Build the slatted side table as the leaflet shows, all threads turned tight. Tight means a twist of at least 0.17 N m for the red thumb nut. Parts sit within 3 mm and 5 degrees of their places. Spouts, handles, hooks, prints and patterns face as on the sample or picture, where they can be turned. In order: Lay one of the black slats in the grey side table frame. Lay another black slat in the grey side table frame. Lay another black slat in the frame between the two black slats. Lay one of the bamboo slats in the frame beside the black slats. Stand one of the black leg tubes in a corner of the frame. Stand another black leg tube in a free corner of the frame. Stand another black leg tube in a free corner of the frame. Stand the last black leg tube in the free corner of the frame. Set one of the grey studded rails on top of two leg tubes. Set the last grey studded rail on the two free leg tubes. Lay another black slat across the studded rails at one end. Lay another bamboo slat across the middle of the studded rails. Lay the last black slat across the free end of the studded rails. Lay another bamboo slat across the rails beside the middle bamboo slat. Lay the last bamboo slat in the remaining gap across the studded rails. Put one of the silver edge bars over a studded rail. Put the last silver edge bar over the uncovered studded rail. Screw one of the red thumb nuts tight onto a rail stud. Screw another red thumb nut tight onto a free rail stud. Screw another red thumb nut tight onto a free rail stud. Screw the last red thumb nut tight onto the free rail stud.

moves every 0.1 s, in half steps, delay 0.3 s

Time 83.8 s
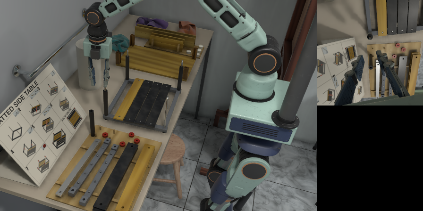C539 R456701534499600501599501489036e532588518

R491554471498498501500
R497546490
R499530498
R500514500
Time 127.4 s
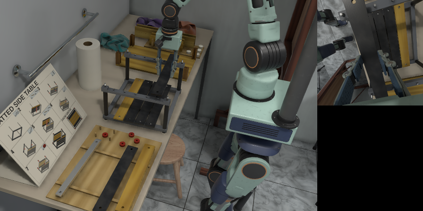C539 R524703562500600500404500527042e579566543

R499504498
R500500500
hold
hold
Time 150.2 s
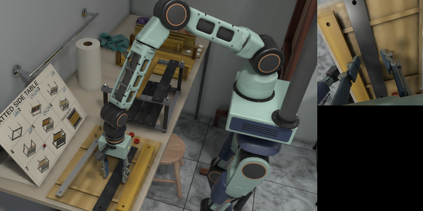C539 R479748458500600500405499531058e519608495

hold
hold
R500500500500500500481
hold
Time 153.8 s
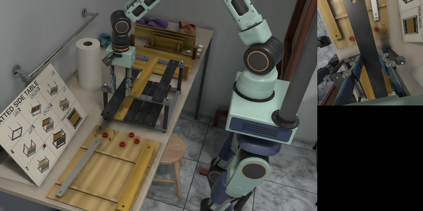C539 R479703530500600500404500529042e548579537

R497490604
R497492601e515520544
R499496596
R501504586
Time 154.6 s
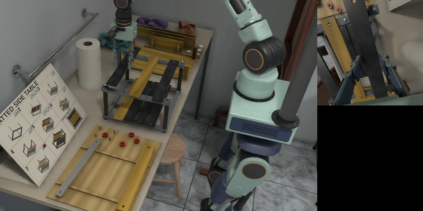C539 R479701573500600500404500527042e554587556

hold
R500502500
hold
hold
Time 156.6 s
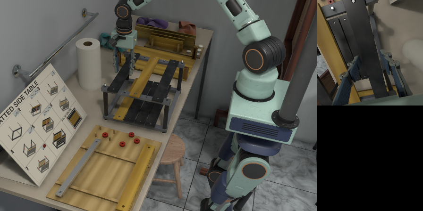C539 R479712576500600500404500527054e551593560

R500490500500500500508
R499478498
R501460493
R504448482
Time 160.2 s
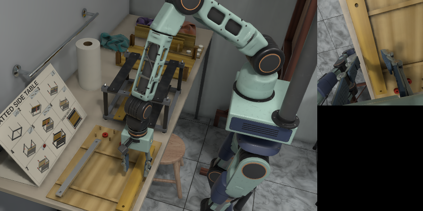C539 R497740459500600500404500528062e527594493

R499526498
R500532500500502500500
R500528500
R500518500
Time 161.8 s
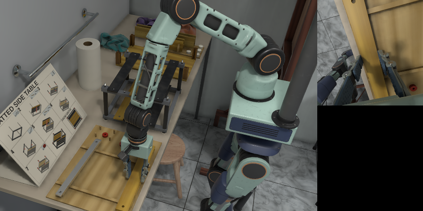C539 R497748459500600500404500529043e524600490

hold
hold
hold
hold
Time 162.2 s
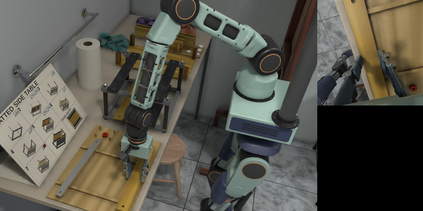C539 R497748459500600500404500529043e524600490

R500490500
R500478500
R500456500
R500434500
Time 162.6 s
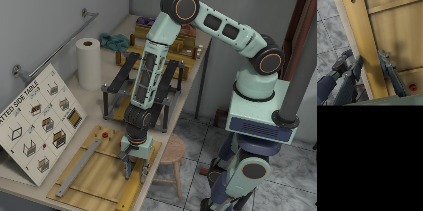C539 R497748459500600500404500529043e524600490

R500414504
R501402511
R503400523
R507406539
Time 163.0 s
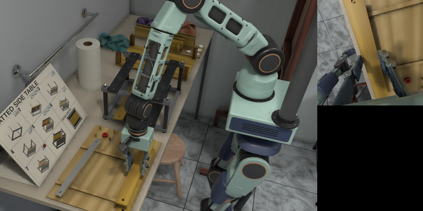C539 R497736459499600500404499529043e528593493

R509418559
R511434576502498499500
R511454589
R513470597
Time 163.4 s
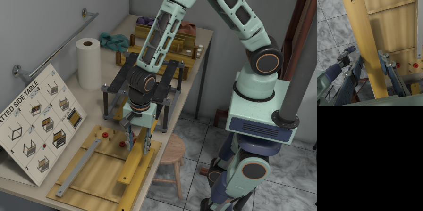C539 R498715465499600500404499529043e539579503

R514482603
R515488605e535486554
R514492603e535490552
R514492603e534490543
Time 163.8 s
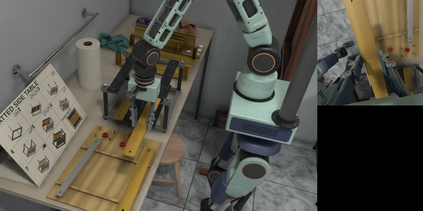C539 R501705485499600500404499528043e551570514

R514492603e535490536
R514492603500498500500
R515492605
R516490602502500499500
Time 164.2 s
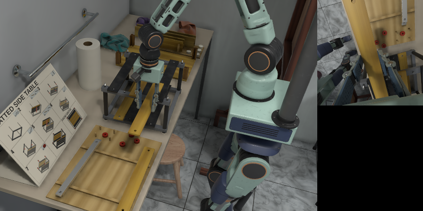C539 R504703509499600500404499528043e559567525

R514490603
R514492602502500499500
R514492602
R514492602
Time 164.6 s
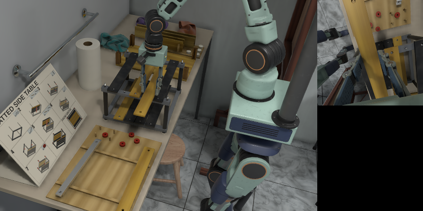C539 R508701532500600500404500527043e567566533

R513494597
R512504586
R507524560
R504542532
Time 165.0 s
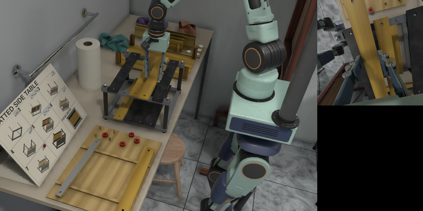C539 R511700555500600500404500527043e572567541

R502540512
R501528502
hold
R499502498
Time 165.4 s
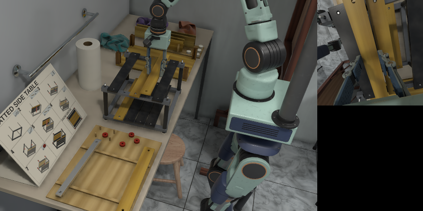C539 R513706566500600500404500528043e572571549

hold
R500500500
hold
R501504502
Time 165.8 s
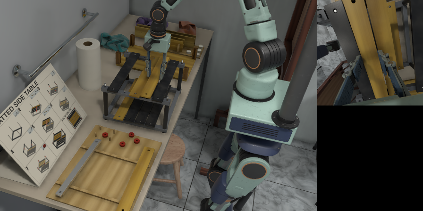C539 R513708566500600500404500527043e570573550

R502508504
R499508503
R499506503
R500504500
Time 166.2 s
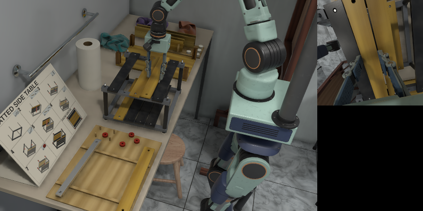C539 R513709566500600500404500527043e570573550

hold
hold
hold
R500500500500500500510
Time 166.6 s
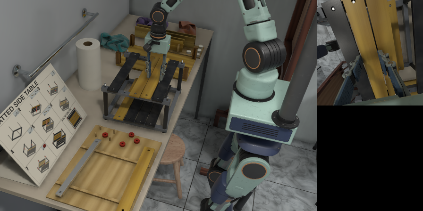C539 R513710567500600500404500527043e569574551

hold
hold
hold
hold
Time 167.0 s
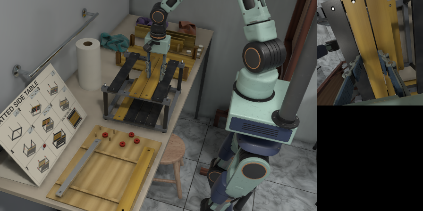C539 R513710567500600500404500527043e569574551

hold
R500490500500500500509
R501478497
R498460488
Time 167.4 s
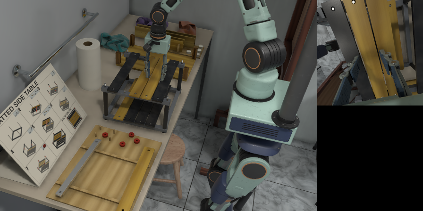C539 R513710567500600500404500527053e569574551

R497452472
R494464446
R489488420
R486506406
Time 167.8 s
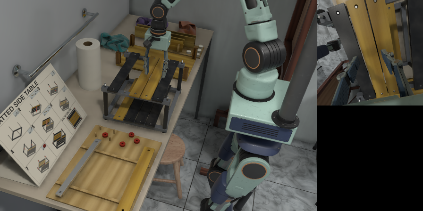C539 R513704565500600500404500527062e571571549

R485516399
R486520398
R486522398
R486522397
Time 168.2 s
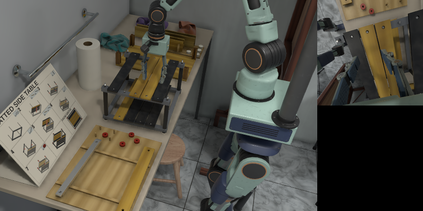C539 R510702547500600501404500527062e570567540

R485520399498502501500
R486520397
R486520397
R486520397
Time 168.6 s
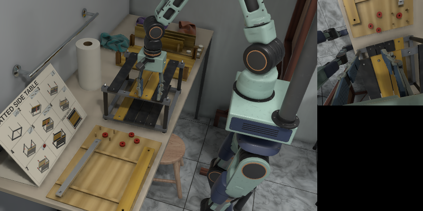C539 R507707524500600501404500528062e562568532

R486520398
R485520399
R484520398e459524456
R484520398
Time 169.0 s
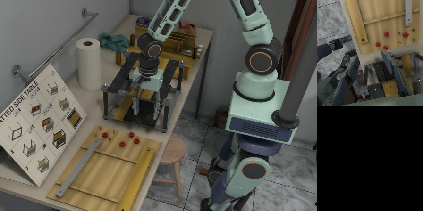C539 R504711501500600501404500528062e553570523

R486520398
R486530401
R487542407
R489562424498502501500
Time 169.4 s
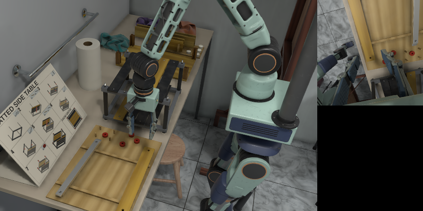C539 R500716478500600501404500528062e544575512

R492576443
R495580466
R498570488
R499548498
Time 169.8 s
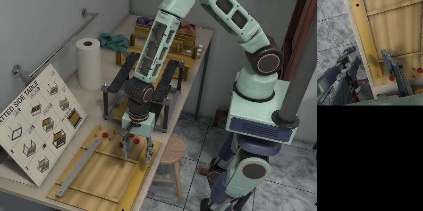C539 R497727460500600500404500529062e534584499

R500530500
R498512501
hold
R500500500
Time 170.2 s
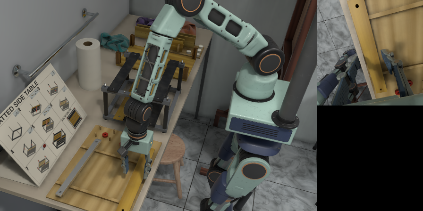C539 R497741457500600500404500529062e527595491

hold
hold
R500506500
R500516500
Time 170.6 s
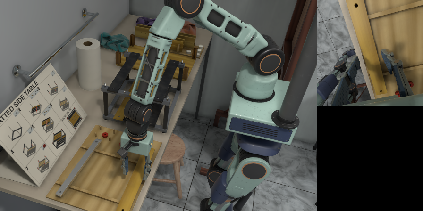C539 R497742457499600500404499529062e526596491

R499528498
R500534500
R501528502
R500516500
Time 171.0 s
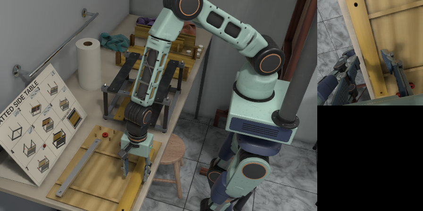C539 R497744457499600500404499529062e526597490

R500508500
hold
hold
hold
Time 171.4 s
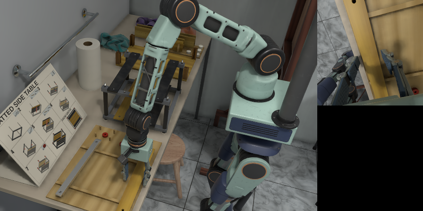C539 R497749457500600500404500529062e524601488

R500500500500500500477
hold
hold
hold
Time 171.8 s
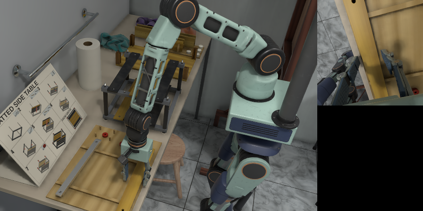C539 R497750457499600500404499529062e524601488

hold
R500500500500500500493
hold
hold
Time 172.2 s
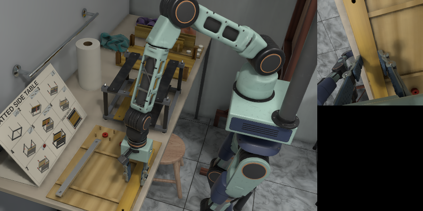C539 R497750457499600500404499529043e524601488

hold
hold
hold
hold
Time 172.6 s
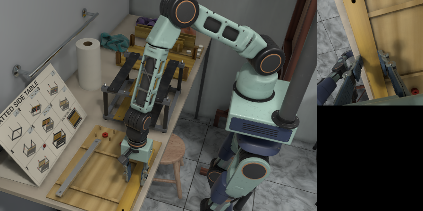C539 R497750457499600500404499529042e524601488

R500490500
R500478500
R500456500
R500436500
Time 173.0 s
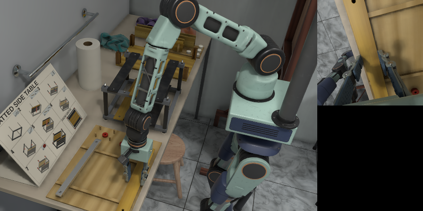C539 R497749457499600500404499529042e524601488

R499416503
R498404510
R501402522
R498406535
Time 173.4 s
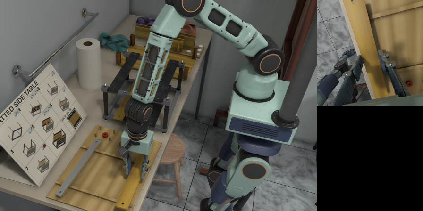C539 R497738457499600500404499529042e527595491

R496416556
R494432574
R495448589
R494464594
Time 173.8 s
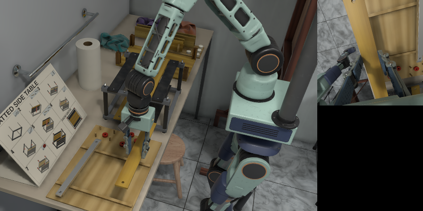C539 R496717463499600500404499529042e537581500

R494478599502498499500
R493484601
R494488603
R494488603
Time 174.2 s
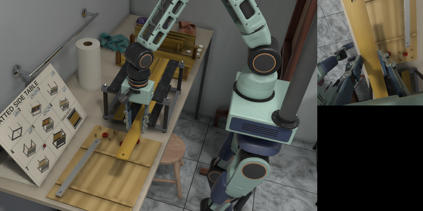C539 R495706482499600499404499529042e547573513

R492488604
R492486604e522500550
R494488603
R494488603
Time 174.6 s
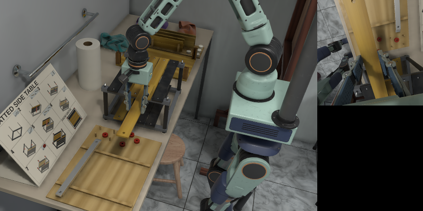C539 R494703505499600500404500528042e553571524

R493488601
R493486601
R494486603500498500500
R492486604
